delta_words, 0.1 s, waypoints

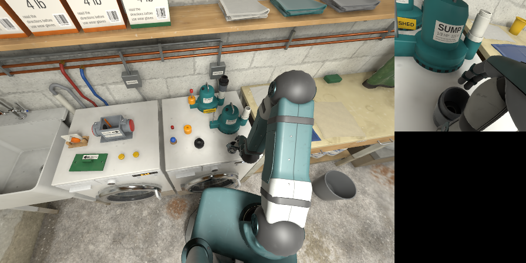R 217 817 414, -30 94 19, 53 0 85, 78, tips 15 1 124, 21 93 125, 4 93 125. Base. Head 15 58. Camera 879, 0 85 53, 100 0 0

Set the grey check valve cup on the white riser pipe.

R down 13 tipaway 0 close 1t500500500i500500500m500500500 B500500500 E499500
